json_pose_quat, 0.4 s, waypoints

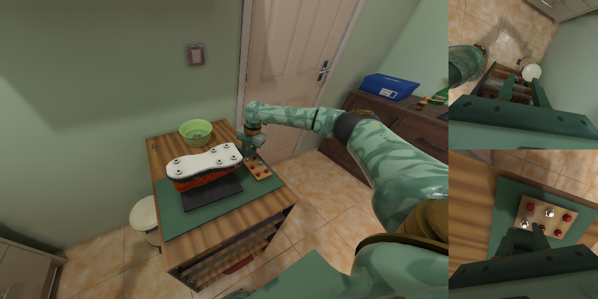R 546 -354 75, 1 0 -100, -87 -50 -1, 36. L 475 413 262, 13 5 -99, 97 18 14, 34. Base. Head -26 43. Camera 151 -37 553, 66 -33 -68, -44 -90 0
{"right": {"position": [0.546, -0.354, 0.075], "rotation": [0.004, -0.865, 0.502, -0.002], "gripper": 0.036}, "left": {"position": [0.475, 0.413, 0.262], "rotation": [0.033, 0.637, 0.767, 0.062], "gripper": 0.034}, "base": [0.000, 0.000, 0.000], "head": [-0.458, 0.744]}

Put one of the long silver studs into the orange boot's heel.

{"right": {"position": [0.544, -0.352, 0.039], "rotation": [0.003, -0.863, 0.506, -0.002]}}
